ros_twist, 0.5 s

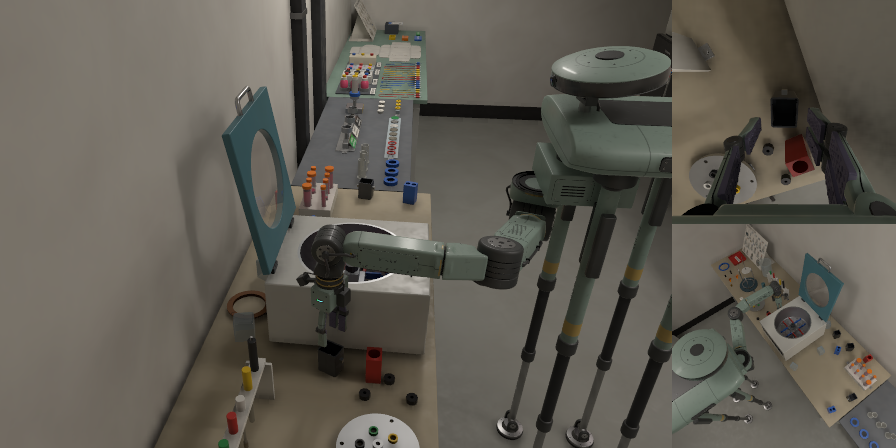R 723 339 125, 0 0 -100, -41 -91 0, 58. Base. Camera 579 1344 1036, 11 -85 -52, -99 -12 0

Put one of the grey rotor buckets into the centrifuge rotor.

twist: {linear: {x: 0.000, y: 0.001, z: -0.038}, angular: {x: 0.00, y: 0.00, z: 0.00}}
gripper: {position: 0.058}
cmd_vel: {linear: {x: 0.000, y: 0.000}, angular: {z: 0.000}}
